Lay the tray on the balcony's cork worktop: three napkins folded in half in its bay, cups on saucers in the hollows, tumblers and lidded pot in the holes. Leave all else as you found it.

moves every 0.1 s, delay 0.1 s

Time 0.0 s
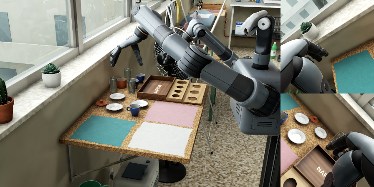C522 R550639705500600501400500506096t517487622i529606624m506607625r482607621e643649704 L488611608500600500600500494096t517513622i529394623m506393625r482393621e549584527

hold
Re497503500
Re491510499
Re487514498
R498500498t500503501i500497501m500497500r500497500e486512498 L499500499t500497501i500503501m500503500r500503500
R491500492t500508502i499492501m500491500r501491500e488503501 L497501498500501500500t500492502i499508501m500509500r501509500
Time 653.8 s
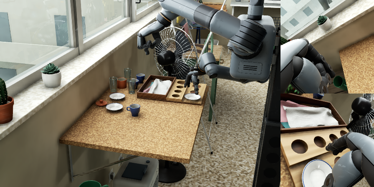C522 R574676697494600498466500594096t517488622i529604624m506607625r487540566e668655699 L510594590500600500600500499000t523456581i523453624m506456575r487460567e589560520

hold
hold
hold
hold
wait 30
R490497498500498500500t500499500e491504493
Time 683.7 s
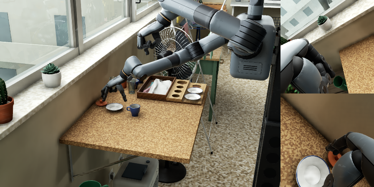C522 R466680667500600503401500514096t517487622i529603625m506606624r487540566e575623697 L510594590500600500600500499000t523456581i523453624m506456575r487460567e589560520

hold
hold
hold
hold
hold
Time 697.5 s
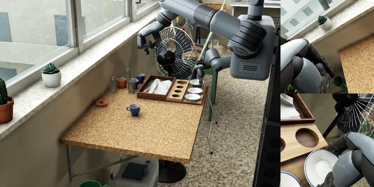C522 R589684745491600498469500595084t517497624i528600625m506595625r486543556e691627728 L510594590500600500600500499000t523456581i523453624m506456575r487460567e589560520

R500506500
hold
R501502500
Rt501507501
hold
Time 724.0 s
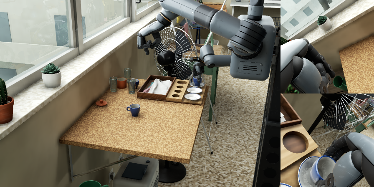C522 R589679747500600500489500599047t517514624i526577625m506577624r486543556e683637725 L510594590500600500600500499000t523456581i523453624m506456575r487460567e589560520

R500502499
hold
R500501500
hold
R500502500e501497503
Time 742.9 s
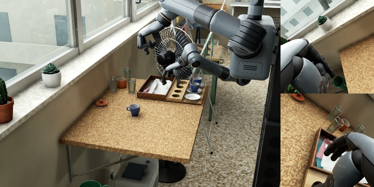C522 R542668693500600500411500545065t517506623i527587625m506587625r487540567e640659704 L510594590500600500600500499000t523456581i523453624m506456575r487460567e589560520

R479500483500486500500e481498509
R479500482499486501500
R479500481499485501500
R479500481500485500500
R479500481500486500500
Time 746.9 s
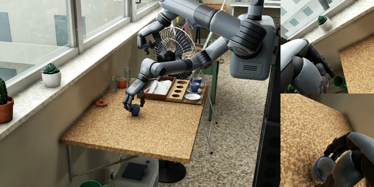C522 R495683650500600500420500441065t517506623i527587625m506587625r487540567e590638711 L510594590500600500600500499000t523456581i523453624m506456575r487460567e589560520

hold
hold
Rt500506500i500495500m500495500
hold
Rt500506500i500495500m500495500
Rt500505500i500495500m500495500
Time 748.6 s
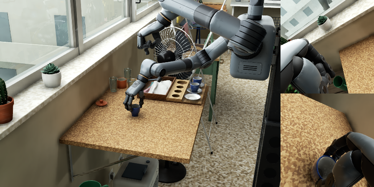C522 R495683650500600500420500441047t517515624i526578625m506578625r487540561e590638711 L510594590500600500600500499000t523456581i523453624m506456575r487460567e589560520

R501496501
R502487501499501500500t501514498m500494498r500501497
R504480503499505500500
R508477506500509500500
R513478509500511499500r500501499
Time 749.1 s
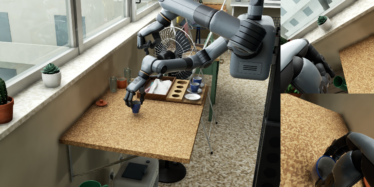C522 R496677651500600499417500445047t517515624i526578625m506578624r487541557e591638712 L510594590500600500600500499000t523456581i523453624m506456575r487460567e589560520

R518482512500512499500
R520488514500513500500
R520492514500514500500
R519495513501514499500
R518497512501514499500
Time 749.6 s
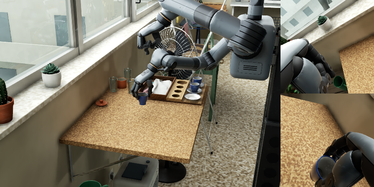C522 R507670659500600499405500469047t517515624i526578625m506578624r487542557e601644717 L510594590500600500600500499000t523456581i523453624m506456575r487460567e589560520

R518498511500513500500
R518498512500513500500
R517497512501513500500
R517498511501514499500
R517499511500514499500
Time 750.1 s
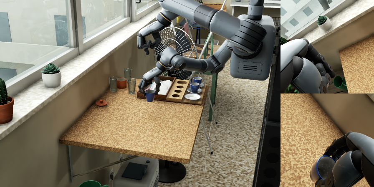C522 R516668665500600500400500495047t517515624i526578625m506578624r487542557e610648718 L510594590500600500600500499000t523456581i523453624m506456575r487460567e589560520

R517499511500513500500
R517498511501513500500
R517498511501514499500
R517499511500514499500
R517499511500513500500
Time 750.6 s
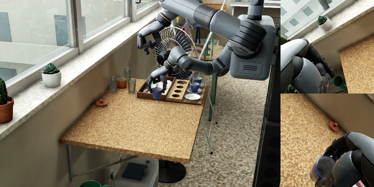C522 R526668672500600499402500521047t517515624i526578625m506578624r487542557e618652717 L510594590500600500600500499000t523456581i523453624m506456575r487460567e589560520

R517499510501513500500
R517500510501514499500
R517500510500514499500
R518499511500513500500
R518499511500513500500
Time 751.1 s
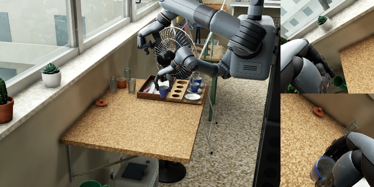C522 R535667678500600499410500544047t517515624i526578625m506578624r487542557e625655715 L510594590500600500600500499000t523456581i523453624m506456575r487460567e589560520

R518500511501514499500e510503498
R518500510501514499500e510502498
R518500510500513500500e511503497
R517500509500513500500e512504495
R518501509501514499500e511503494
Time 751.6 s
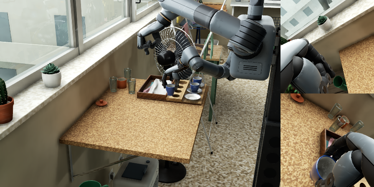C522 R545668683500600499425500566047t517515624i526578625m506578624r487542557e632657713 L510594590500600500600500499000t523456581i523453624m506456575r487460567e589560520

R518501509500514499500e511502494
R518502510500513500500
R518501510501513500500
R519501510501514499500e516505484
R519502509500514499500e519506476
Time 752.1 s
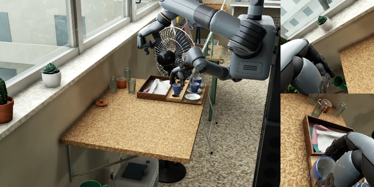C522 R555668689500600500444500583047t517515624i526578625m506578624r487542557e639658709 L510594590500600500600500499000t523456581i523453624m506456575r487460567e589560520

R519502509500513500500e520505477
R519502509500513500500e519503479
R520502510501514500500e519502477
R521503511501514499500e520500477
R521505510500513499500e520499480
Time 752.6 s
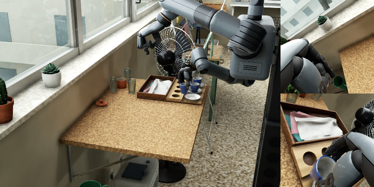C522 R566670694500600500467500595047t517515624i526578625m506578624r487542557e651660697 L510594590500600500600500499000t523456581i523453624m506456575r487460567e589560520

R520507509500513500500e519498485
R519508508500512500500e518497491
R516508507500509500500e515497494
R512507506501507500500e511498497
R508504504501505499500e506498498
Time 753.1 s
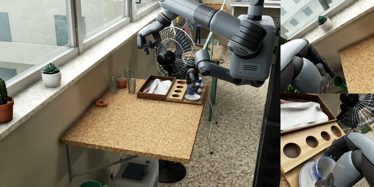C522 R574673698500600499485501599047t517515624i526578625m506578624r487542557e659658692 L510594590500600500600500499000t523456581i523453624m506456575r487460567e589560520

Re502499499
hold
hold
R500500500
R500501500
R501503499
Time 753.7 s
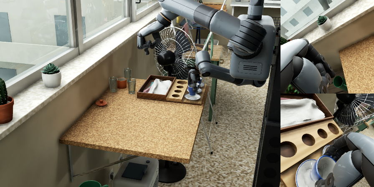C522 R576674699501600500488500599047t517515624i526578625m506578624r487542557e660658691 L510594590500600500600500499000t523456581i523453624m506456575r487460567e589560520

R501505499
R501506499
R501506499
R500505499
R500505500
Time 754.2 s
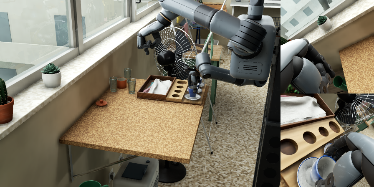C522 R576677698501600500488500599047t517515624i526578625m506578624r487542557e662657691 L510594590500600500600500499000t523456581i523453624m506456575r487460567e589560520

R500505500
R500505500
R500504500
hold
R501502500
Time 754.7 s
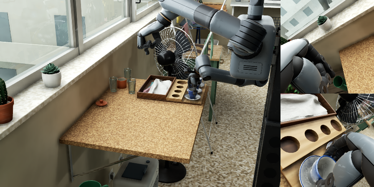C522 R576679698501600500488500599047t517515624i526578625m506578624r487542557e663657691 L510594590500600500600500499000t523456581i523453624m506456575r487460567e589560520

R500502500
R500502500
Rt502514498m500494500r500501500
R500501500
R500502500
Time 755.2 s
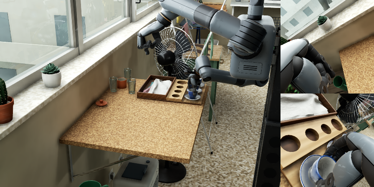C522 R576680698501600500488500599047t517515624i526578625m506578625r486543557e663657691 L510594590500600500600500499000t523456581i523453624m506456575r487460567e589560520

R500500500
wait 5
Rt501512498i500494499
Rt500506500i500497500m500497500
Rt500499500i500501500m500501500
hold
Rt500499500i500502500m500502500
Rt500498500i500502500m500502500
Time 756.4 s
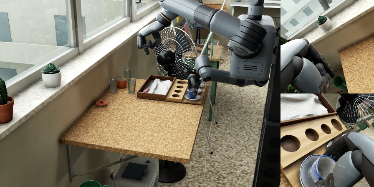C522 R576680698501600500488500599051t517513624i527580625m506581625r486543557e663657691 L510594590500600500600500499000t523456581i523453624m506456575r487460567e589560520

Rt500496500i500504500m500504500
Rt500493500i501507500m500508500r500498504
Rm500506499r500499505
Rr500499505
Rt500499500i500501500r500499505
Rr500499505
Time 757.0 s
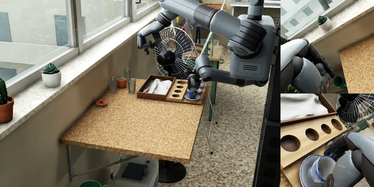C522 R576680698501600500488500599065t517506624i527587625m506587624r487541563e663657691 L510594590500600500600500499000t523456581i523453624m506456575r487460567e589560520

Rr500499504
hold
hold
R500490501500500501500
R498480501
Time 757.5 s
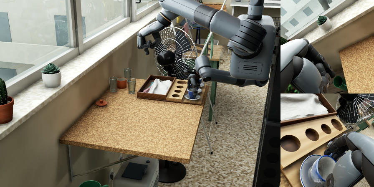C522 R576679699500600500488500599065t517506624i527587625m506587624r487540566e663657691 L510594590500600500600500499000t523456581i523453624m506456575r487460567e589560520

R490476503499500503500
R480477507499500505500
R469482510499500507500
R462487512499500508500e468505504
R460491513500500508500e468504505
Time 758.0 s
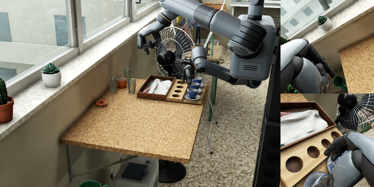C522 R566669701492600498488501599065t517506624i527587625m506587624r487540566e654659690 L510594590500600500600500499000t523456581i523453624m506456575r487460567e589560520

R461492513500501507500e469502504
R461493512499501508500e471500503
R460493512499500508500e472499504
R460495513500500508500e473499505
R460496513500501508500e474498505
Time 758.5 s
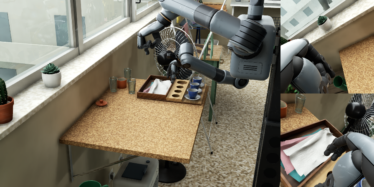C522 R541664709477597497489500599065t517506624i527587625m506587624r487540566e634660693 L510594590500600500600500499000t523456581i523453624m506456575r487460567e589560520

R460498513499501508500e475496505
R460499512499500508500e476495514
R461500512500500507500e475493525
R461500514500501506500e474490531
R461500514500501506500e474486532
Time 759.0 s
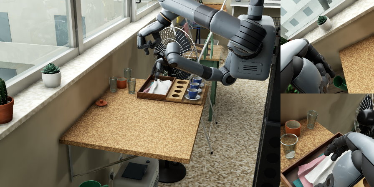C522 R519663715465594496490501600065t517506624i527587625m506587624r487540566e619656702 L510594590500600500600500499000t523456581i523453624m506456575r487460567e589560520

R460500513500501506500e474484531
R460500513500501505500e474483525
R460500513499500505500e475485514
R461501513499500506500e476486505
R461501513500501506500e476486502
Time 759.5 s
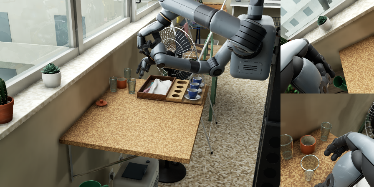C522 R496663722457590496491501600065t517506624i527587625m506587624r487540566e605648712 L510594590500600500600500499000t523456581i523453624m506456575r487460567e589560520

R461501513500501505500
R460503513500500504500
R460505514500500504500
R461508513500500503500e473476502
R465509512e474473504
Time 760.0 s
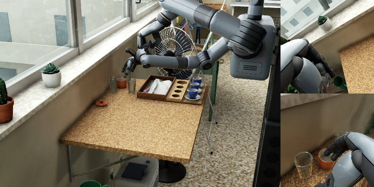C522 R474665728451587495492501600065t517506624i527587625m506587624r487540566e589637711 L510594590500600500600500499000t523456581i523453624m506456575r487460567e589560520

R471509511e477476498
R479509508e482481493
R486507505
R494504503501500501500
hold
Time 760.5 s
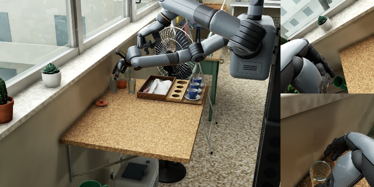C522 R463669732450587496492500600065t517506624i527587625m506587624r487540566e580628709 L510594590500600500600500499000t523456581i523453624m506456575r487460567e589560520

hold
hold
R500501500
R498502500
R497504501
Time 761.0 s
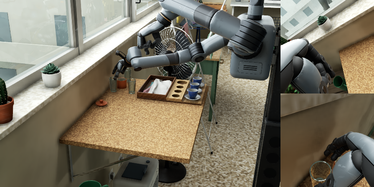C522 R463669732450586496492500600065t517506624i527587625m506587624r487540566e580627709 L510594590500600500600500499000t523456581i523453624m506456575r487460567e589560520

R497504501
R498504501
R498505501
R498505501
R497505501
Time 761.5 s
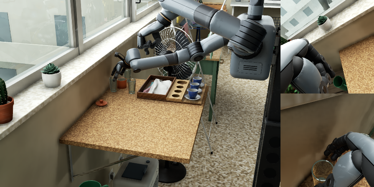C522 R462672732450586496492500600065t517506624i527587625m506587624r487540566e579626707 L510594590500600500600500499000t523456581i523453624m506456575r487460567e589560520

R497505501
R498505501
R499505501
R499505500
R499505500
